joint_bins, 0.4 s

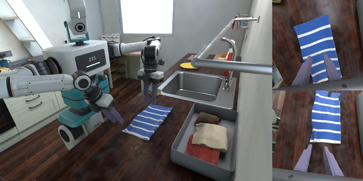R joints 114 60 -114 128 -82 54 155, 403 -136 1006, 19 41 -89, 98 -5 18, 36. L joints 97 29 -89 98 -83 89 -27, 456 80 1014, 1 -7 -100, 99 -12 2, 36. Torso joints 396. Base. Camera 823 -566 1444, -52 73 -44, 83 55 -6

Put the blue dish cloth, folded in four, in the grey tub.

118 162 128 133 137 107 130 71 126 89 128 79 130 133 105 72 128 128 128 128
